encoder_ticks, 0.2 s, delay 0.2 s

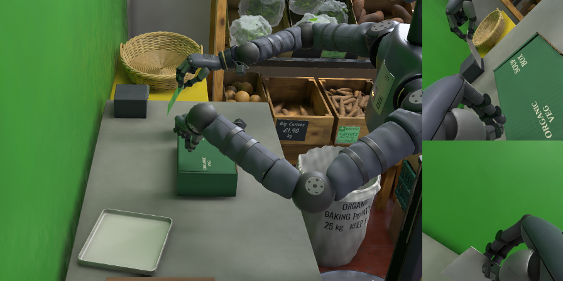R joints 65 52 -71 107 13 -51 69, 669 -206 192, 56 6 -82, 82 9 57, 0, tips 15 43 123, 23 54 125, 6 54 124, -10 43 56, -22 42 51. L joints 60 30 -49 79 89 -66 -50, 622 76 144, 17 -19 -97, -15 96 -22, 0, tips 15 -41 124, 24 -50 125, 6 -50 125, -10 -41 61, -21 -40 55. Torso joints 717. Base. Camera 545 1364 954, 1 -85 -52, -100 -5 5
2783,2639,1245,3268,2191,1473,2830,0,15,43,123,23,54,125,6,54,124,-10,43,56,-22,42,51,2734,2385,1486,2943,3064,1292,1482,0,15,-41,124,24,-50,125,6,-50,125,-10,-41,61,-21,-40,55,717,0,0,2048

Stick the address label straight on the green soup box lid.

2720,2519,1230,3379,1998,1281,2915,0,17,51,120,22,49,122,6,49,121,-10,43,56,-21,42,51,2733,2385,1486,2944,3064,1292,1482,0,15,-45,123,23,-48,125,6,-48,124,-10,-40,61,-21,-40,55,717,0,0,2048
